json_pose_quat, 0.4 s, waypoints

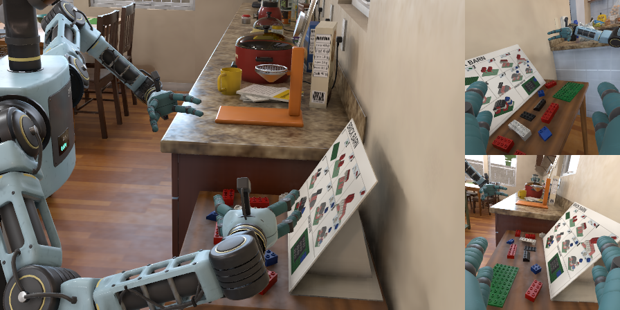R 490 -271 258, 20 98 -7, 97 -19 16, 112, tips 19 -66 131, 19 66 131, -19 66 131, -19 -66 131. L 331 342 242, 42 -91 -7, -89 -40 -21, 112, tips 19 66 131, 19 -66 131, -19 -66 131, -19 66 131. Base. Camera 388 -1160 682, 6 94 -35, 100 -6 3
{"right": {"position": [0.490, -0.271, 0.258], "rotation": [0.387, -0.530, -0.505, -0.560], "gripper": 0.112, "thumb": [0.019, -0.066, 0.131], "index": [0.019, 0.066, 0.131], "middle": [-0.019, 0.066, 0.131], "ring": [-0.019, -0.066, 0.131]}, "left": {"position": [0.331, 0.342, 0.242], "rotation": [0.305, 0.570, -0.456, 0.612], "gripper": 0.112, "thumb": [0.019, 0.066, 0.131], "index": [0.019, -0.066, 0.131], "middle": [-0.019, -0.066, 0.131], "ring": [-0.019, 0.066, 0.131]}, "base": [0.000, 0.000, 0.000]}

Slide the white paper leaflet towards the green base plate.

{"right": {"position": [0.497, -0.275, 0.254], "rotation": [0.389, -0.531, -0.504, -0.560]}, "left": {"position": [0.338, 0.338, 0.241], "rotation": [0.305, 0.572, -0.456, 0.610]}, "base": [0.071, -0.040, 0.002]}
